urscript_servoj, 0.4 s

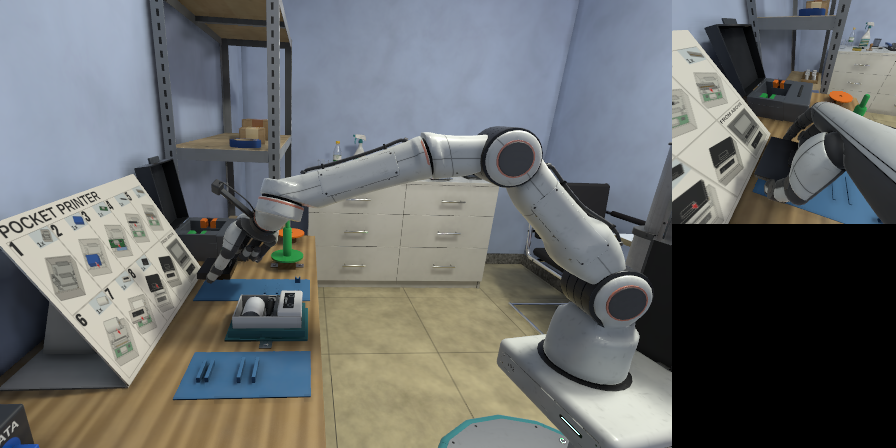R joints 14 38 71 -67 54 112, 832 -313 68, 56 -10 -82, -16 -99 1, 53, tips 21 16 177, 22 119 178, 9 62 97, -13 57 86, -30 57 78. Torso joints 329. Camera 741 499 426, -22 -93 -30, -98 22 4
servoj([0.2371, 0.6701, 1.2438, -1.1633, 0.9484, 1.9594])
rq_move(156)
set_thumb([0.021, 0.016, 0.177])
set_index([0.022, 0.119, 0.178])
set_middle([0.009, 0.062, 0.097])
set_ring([-0.013, 0.057, 0.086])
set_little([-0.030, 0.057, 0.078])
set_torso([0.329])

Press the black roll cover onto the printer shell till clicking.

servoj([0.1516, 0.4897, 1.4663, -1.2176, 0.9977, 2.0503])
rq_move(184)
set_thumb([0.022, 0.028, 0.176])
set_index([0.022, 0.108, 0.177])
set_middle([0.009, 0.062, 0.091])
set_ring([-0.015, 0.058, 0.081])
set_little([-0.030, 0.058, 0.074])
